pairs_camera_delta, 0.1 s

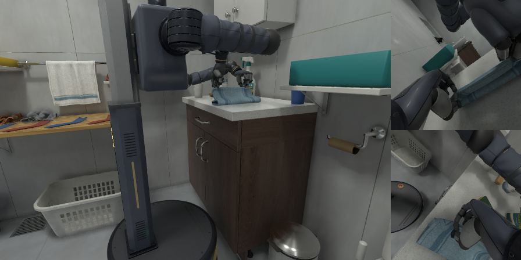R 125 -226 1050, 18 98 -12, -33 17 93, 0, tips 17 41 106, 19 54 107, 7 45 62, -10 43 56, -22 42 51. L 287 -236 1100, 19 97 -15, -32 20 92, 0, tips 18 -39 106, 19 -55 108, 7 -45 62, -10 -43 56, -22 -41 51. Base. Camera 1000, -3 -97 -26

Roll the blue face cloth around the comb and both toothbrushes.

R: position x=+3 y=-11 z=-14 rotation rx=+1.9 ry=-0.3 rz=+0.7 thumb thumb_x=+1 thumb_y=+7 thumb_z=-5 index index_x=+1 index_y=-7 index_z=-4 middle middle_x=+0 middle_y=-1 middle_z=+1 ring ring_x=+0 ring_y=+0 ring_z=+0 little little_x=+0 little_y=+0 little_z=+0 | L: position x=+3 y=-12 z=-15 thumb thumb_x=+1 thumb_y=-8 thumb_z=-4 index index_x=+1 index_y=+7 index_z=-4 middle middle_x=+0 middle_y=+0 middle_z=+0 ring ring_x=+0 ring_y=+0 ring_z=+0 little little_x=+1 little_y=+0 little_z=+0 | base forward=+0 left=+0 turn_left=+0.0
